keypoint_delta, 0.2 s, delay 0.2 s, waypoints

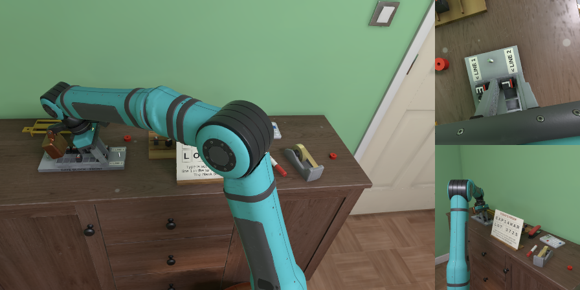R -305 706 741, 36 93 6, 14 0 -99, 31. Camera 745, 6 64 76, 100 -9 0

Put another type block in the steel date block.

R502473500503498504503499504
